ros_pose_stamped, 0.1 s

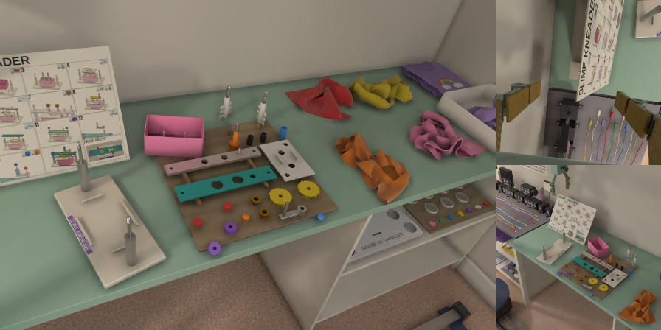R 266 807 302, 0 0 -100, -1 -100 0, 150. Base. Camera 459 -191 780, 43 62 -66, 88 -45 14
pose: {position: {x: 0.2656, y: 0.8072, z: 0.3016}, orientation: {x: -1.000, y: 0.004, z: -0.001, w: 0.001}}
gripper: {position: 0.1504}
base: {forward: 0.0000, left: 0.0000, turn_left: 0.000}

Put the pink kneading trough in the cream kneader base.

pose: {position: {x: 0.2951, y: 0.7732, z: 0.3165}, orientation: {x: -1.000, y: 0.017, z: -0.001, w: 0.001}}
gripper: {position: 0.1247}
base: {forward: 0.0000, left: 0.0001, turn_left: 0.000}
